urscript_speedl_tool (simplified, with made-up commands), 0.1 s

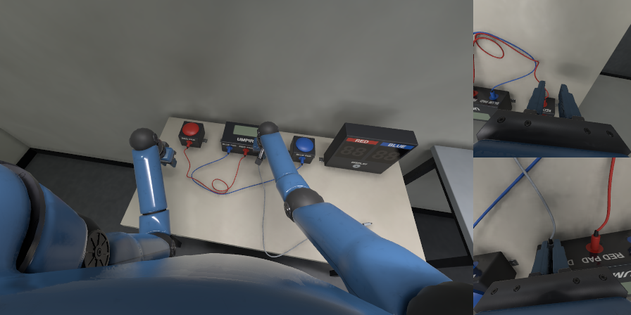R 121 819 516, 3 99 16, -99 0 17, 10. L -270 724 420, 4 98 22, -98 0 18, 28. Base. Camera 870, 0 85 52, 100 0 0

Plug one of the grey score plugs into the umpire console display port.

right: speedl(in_tool([0.027, -0.005, -0.005, 0.00, 0.00, 0.00]), a=5)
right: rq_move(254)
left: speedl(in_tool([0.000, 0.000, 0.000, 0.00, 0.00, 0.00]), a=5)
left: rq_move(178)
set_base([0.000, 0.000, 0.00])
